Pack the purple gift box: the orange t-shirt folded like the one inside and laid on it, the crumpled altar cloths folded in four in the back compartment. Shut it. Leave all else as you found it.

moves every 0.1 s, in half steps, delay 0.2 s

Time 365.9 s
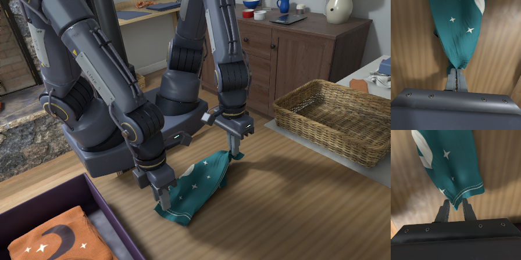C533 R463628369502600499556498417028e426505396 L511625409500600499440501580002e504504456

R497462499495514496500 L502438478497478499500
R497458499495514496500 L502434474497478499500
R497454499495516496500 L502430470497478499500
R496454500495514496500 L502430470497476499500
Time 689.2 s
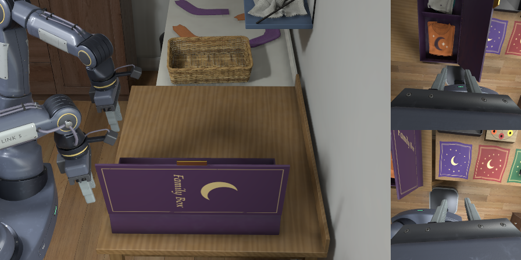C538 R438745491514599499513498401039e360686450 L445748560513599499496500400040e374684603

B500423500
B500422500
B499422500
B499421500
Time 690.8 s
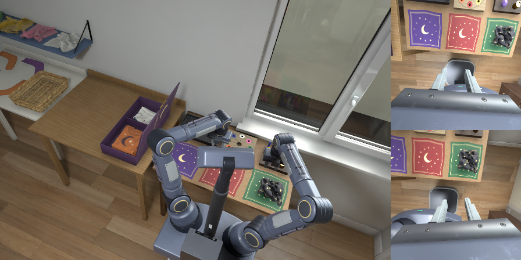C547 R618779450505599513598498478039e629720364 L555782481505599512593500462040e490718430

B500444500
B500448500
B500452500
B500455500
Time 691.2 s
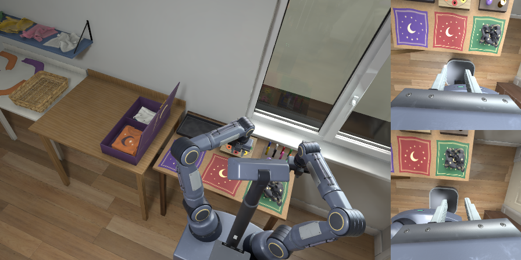C547 R641779441505599513598498478039e651720355 L578782472505599513593500462040e512718420

B500458500
B500463500
B499468500
B499472500
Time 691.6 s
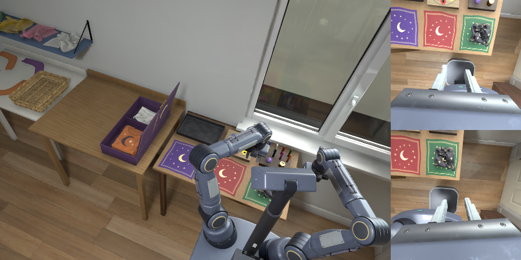C547 R658779434505599513598498478039e667720348 L595782465505599513593500462040e528718414

B500476500
B500480500
B500485500
B500490500
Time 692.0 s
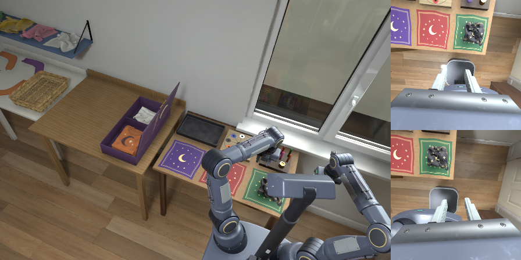C547 R668779429505599513598498478039e677720344 L605782460505599513593500462040e538718410

B500495500
B503495500
B510489500
B520478500
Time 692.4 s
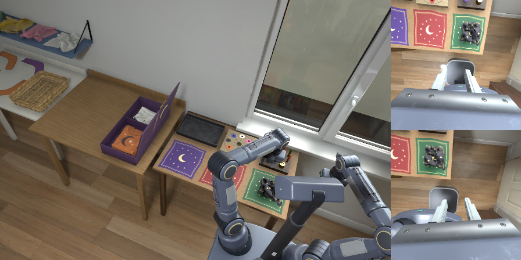C547 R672779428505599513598498478039e680720343 L609782459505599512593500462040e541718409

B530468500
B537460499
B541456499
B538458500
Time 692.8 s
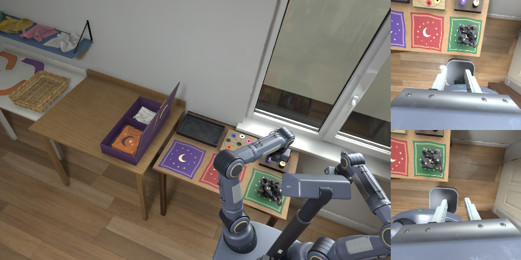C547 R684779432506599513598497478039e695720349 L621781464505599513593500462040e556718415

B535462500
B526471500
B517482500
hold
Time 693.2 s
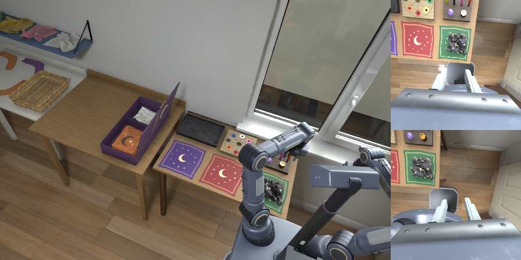C547 R707779441505599513598498478039e715720356 L644782472505599512593500462040e576718422

hold
hold
hold
hold
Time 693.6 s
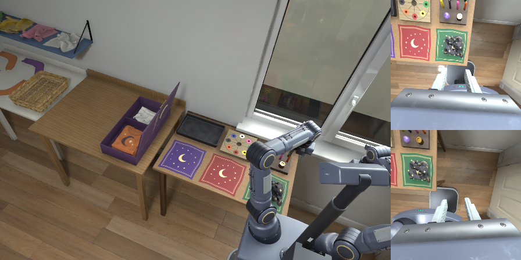C547 R709779442505599513598498478039e718720357 L646781473505599513593500462040e578718423

hold
hold
hold
L500512496500498500500
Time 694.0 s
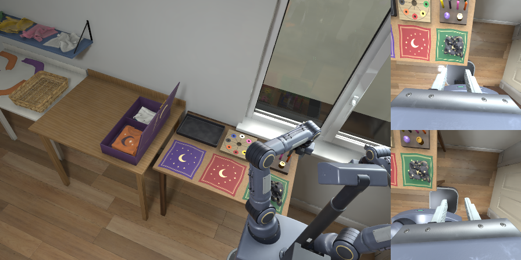C547 R710779442505599513598498478039e717720357 L647782473505599512593500462040e579718423

L504528494
L505538492498496500500
L505542492498494500500
L506546492498494500500
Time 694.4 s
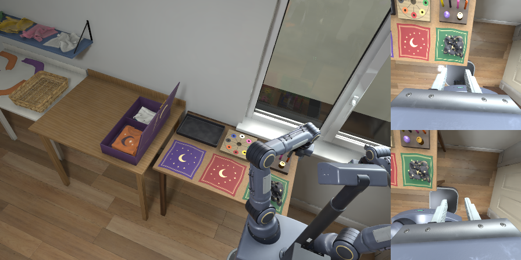C547 R710779442505599513598498478039e717720357 L648787473505599512593500464040e580718423

L507550490498494500500
L507554490498494502500
L507556490498494502500
L509560491498494500500
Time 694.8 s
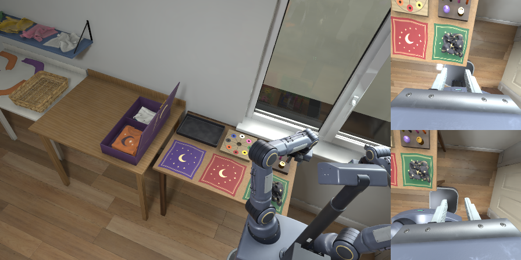C547 R710779442505599513598498478039e717720357 L649797471504599510595500468040e583717425

L507562490498494500500
L507566490498494500500
L507566490498492500500
L509568491498492500500
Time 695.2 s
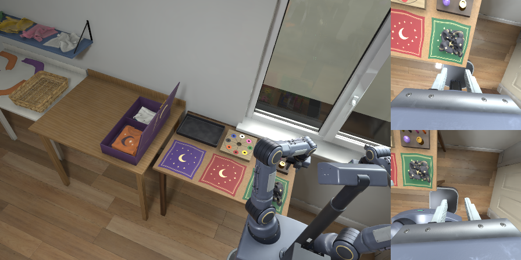C547 R710779442505599513598498478039e717720357 L651810470503600509596500472040e589717429

L509568491498492500500
L509570491498492500500
L507572490498492500500
L506572492498492500500
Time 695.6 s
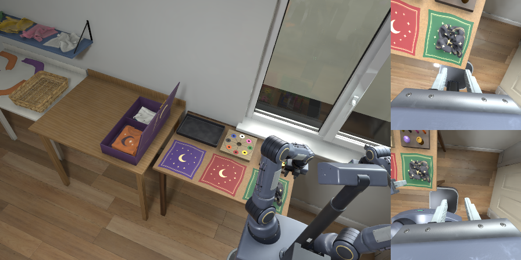C547 R710779442505599513598498478039e717720357 L653825468502600507598500478040e598718433

L507572490498492500500
L506568492498492500500
L505568490496492500500
L506568492496492500500
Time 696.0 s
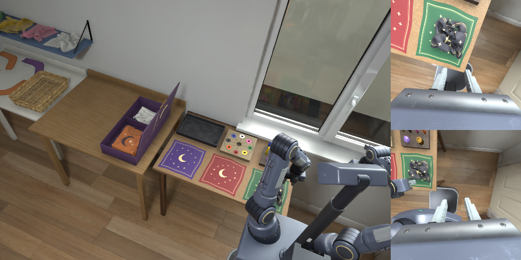C547 R710779442505599513598498478039e717720357 L655841467501600506599500484040e610722440

L506570492498492500500
L506564494498492500500
L504564494498492500500
L504562494498492500500
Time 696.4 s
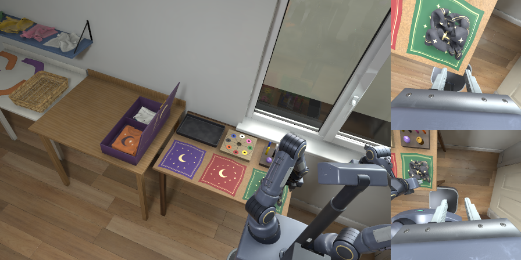C547 R710779442505599513598498478039e718720357 L656855465500600503599500489040e622728446

L504558494498494500500
L502554494498494500500
L502550496498494500500
L502548496500494498500
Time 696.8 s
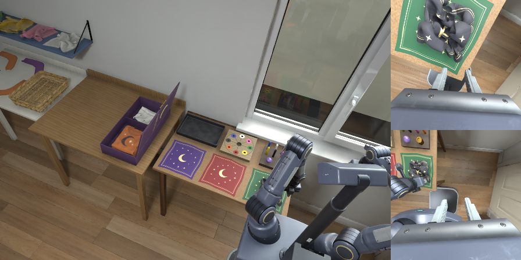C547 R710779442505599513598498478039e718720357 L657868465500600501600500495040e633736451

L502544496500494498500
L502538496498496500500
L502532496498496500500
L500520498
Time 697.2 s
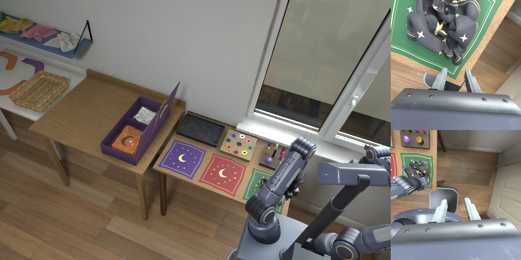C547 R710779442505599513598498478039e718720357 L658878464500600500600500499040e640743454

hold
hold
hold
L500500500500500500497
L500506500
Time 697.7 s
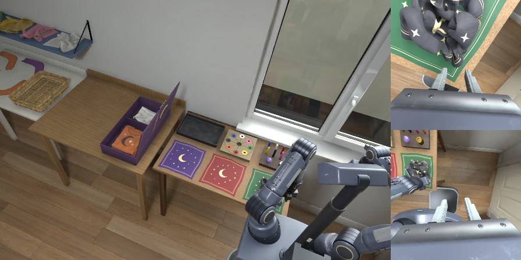C547 R710779442505599513598498478039e718720357 L658880464500600500600500500040e641746455

L498510500
L498510500
L498510502
L500510502
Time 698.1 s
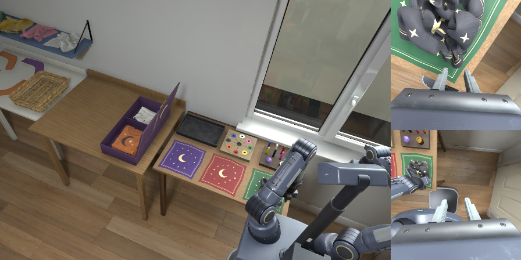C547 R710779442505599513598498478039e718720357 L658882464500600500600500500037e642747456

L498512500
L500510500
L498510500
L500510500
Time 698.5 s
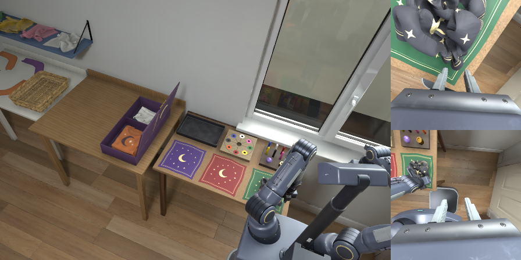C547 R710779442505599513598498478039e718720357 L658885464500600500600500500037e644749457

L498512498
L498512498
L498510498
L498510500
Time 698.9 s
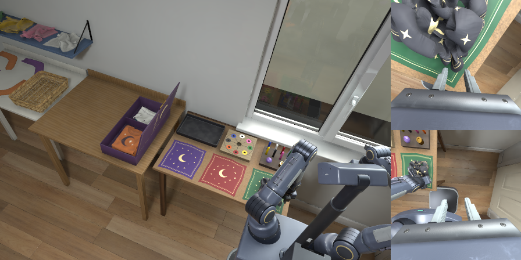C547 R710779442505599513598498478039e718720357 L658887464500600500600500500037e645752458

L498510500
L498512498
L500510498
L500510500
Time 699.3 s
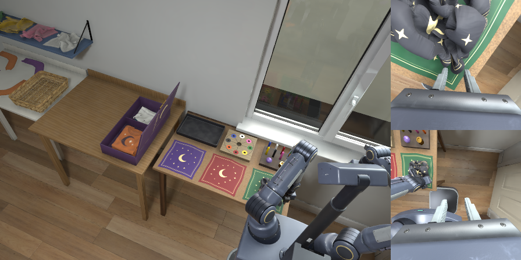C547 R710779442505599513598498478039e718720357 L658890464500600500600500500037e646754459

L498510500
L498512498
L498510498
L498508500
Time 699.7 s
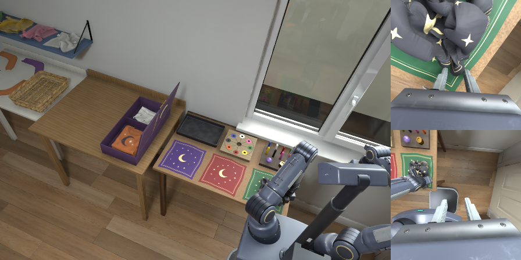C547 R710779442505599513598498478039e718720357 L658892464500600500600500500037e648756459

L498506500
L498506498
L500506498
L498500498
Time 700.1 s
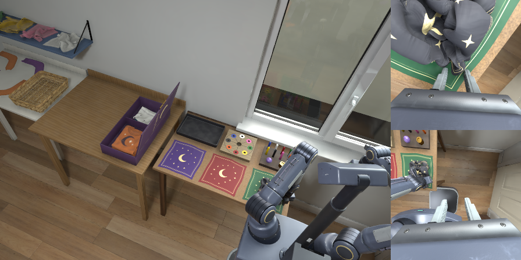C547 R710779442505599513598498478039e718720357 L658894465500600500600500500037e649757460

hold
hold
hold
L500500498
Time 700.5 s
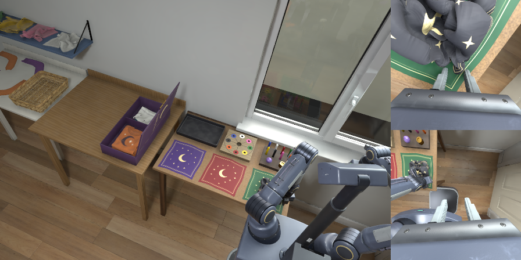C547 R710779442505599513598498478039e718720357 L658894465500600500600500500037e649757459

hold
L500498498
L500494498
L500492500500500500497
L502492502
L504496504
hold
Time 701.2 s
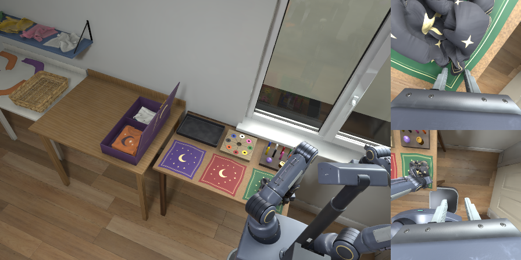C547 R710779442505599513598498478039e718720357 L659893465500600500600500500037e648756459

hold
L498498500500500500492
hold
hold
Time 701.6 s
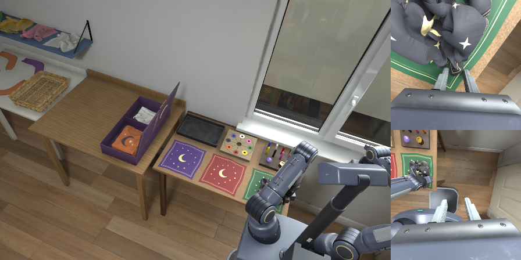C547 R710779442505599513598498478039e718720357 L659892465500600500600500500027e648756459

L500498500500500498492
hold
L498500498
L498500498500502500492
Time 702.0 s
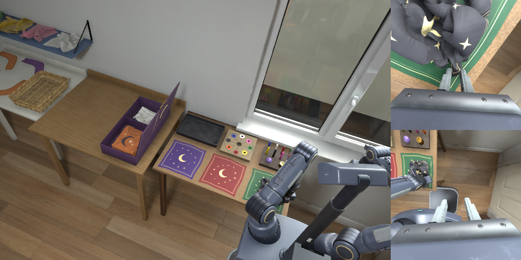C547 R710779442505599513598498478039e718720357 L659892465500600500600500500018e647756460

hold
L498498500500500500500
hold
L498498500500500500497
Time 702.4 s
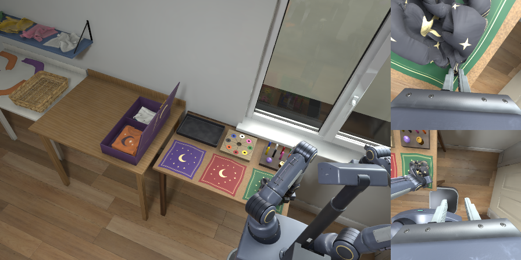C547 R710779442505599513598498478039e718720357 L659892465500600500600500499009e647756460

hold
L500500498
L500500498500500500495
hold
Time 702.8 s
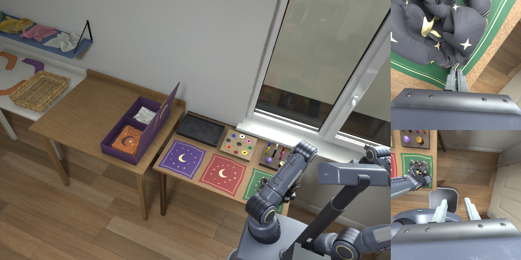C547 R710779442505599513598498478039e718720357 L659892465500600500600500499003e647756460

hold
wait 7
L498488502
L498476504
L496468506
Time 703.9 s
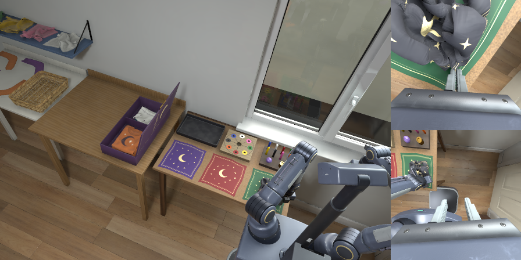C547 R710779442505599513598498478039e718720357 L659892465500600500600500499002e647756460

L496466506
L495462508
L495458510
L495456512500502500500
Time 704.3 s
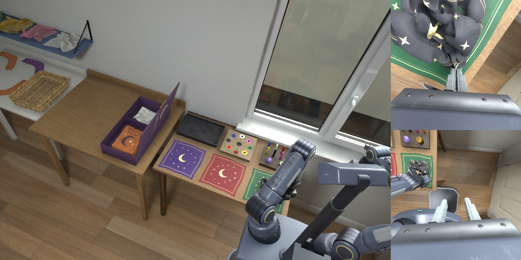C547 R710779442505599513598498478039e718720357 L659885467500600500600500499002e642750459

L495456514500504500500
L493454518500506500500
L493452522500506500500
L490450523500506500500
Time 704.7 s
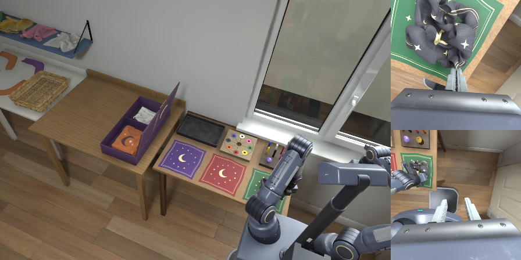C547 R710779442505599513598498478039e718720357 L658875470500600500600500497002e635743458

L490450525500506500500
L490450523500506500500
L490450523500506500500
L490448523500508500500
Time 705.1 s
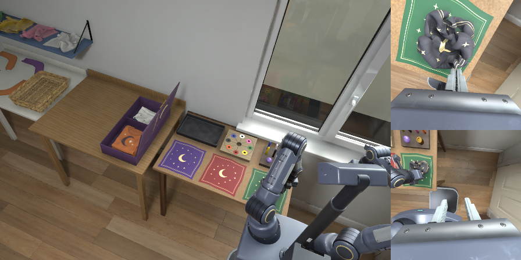C547 R710779442505599513598498478039e718720357 L656865476500600500600500492002e626737457

L491450519500508500500
L493446518502506500500
L493446514502506500500
L493446512502508500500
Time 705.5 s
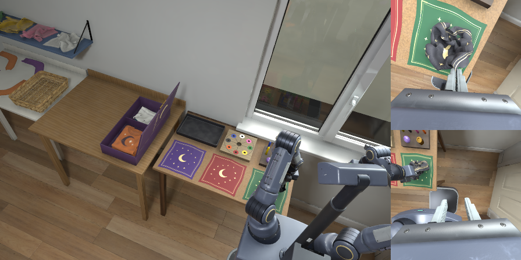C547 R710779442505599513598498478039e718720357 L655854480500600500599500488002e617732454

L493450512502508500500
L495450512502508500500
L495452510502506500500
L495454508502506500500
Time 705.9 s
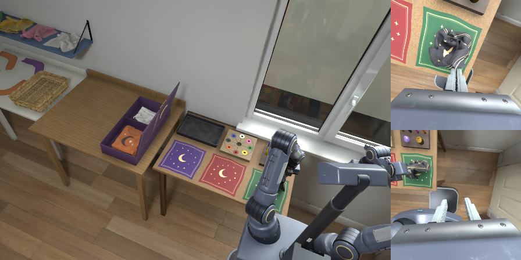C547 R710779442505599513598498478039e718720357 L654844483500600501598500482002e611727450

L496458504502506500500
L496460504502506500500
L496462504502506500500
L498466504
